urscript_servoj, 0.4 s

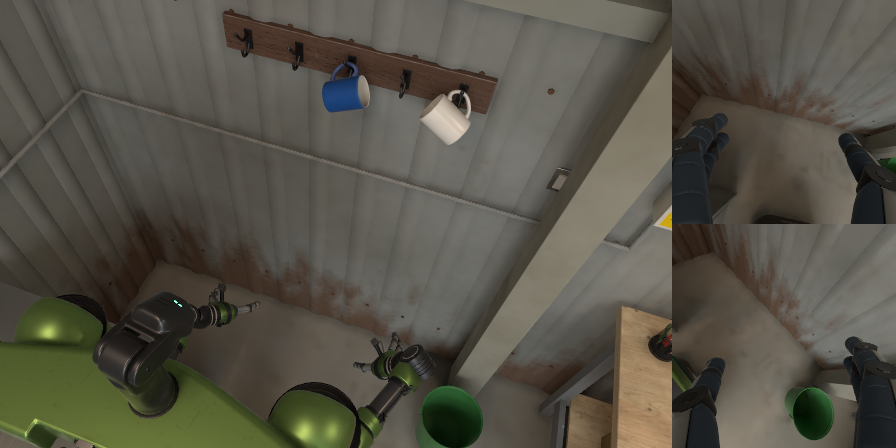R joints 23 4 84 36 -105 3, 529 -262 797, 56 32 -77, 74 -61 28, 126, tips 0 -75 146, 12 74 147, -12 74 147. L joints 10 -15 101 56 -57 53, 524 209 823, 70 5 -71, 14 -99 7, 121, tips 0 70 146, 12 -69 147, -12 -69 147. Torso joints 666. Camera -112 -290 2333, 56 16 -81, 33 -94 4
servoj([0.3938, 0.0748, 1.4667, 0.6345, -1.8403, 0.0597]) # right
rq_move(0) # right
set_thumb([0.000, -0.075, 0.146]) # right
set_index([0.012, 0.074, 0.147]) # right
set_middle([-0.012, 0.074, 0.147]) # right
servoj([0.1704, -0.2579, 1.7675, 0.9794, -0.9930, 0.9247]) # left
rq_move(10) # left
set_thumb([0.000, 0.070, 0.146]) # left
set_index([0.012, -0.069, 0.147]) # left
set_middle([-0.012, -0.069, 0.147]) # left
set_torso([0.666])

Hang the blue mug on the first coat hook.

servoj([0.3937, 0.0752, 1.4652, 0.6344, -1.8397, 0.0593]) # right
servoj([-0.1187, -0.2374, 1.9695, 0.5254, -0.8311, 1.2470]) # left
rq_move(33) # left
set_thumb([0.000, 0.066, 0.146]) # left
set_index([0.012, -0.064, 0.147]) # left
set_middle([-0.012, -0.064, 0.147]) # left
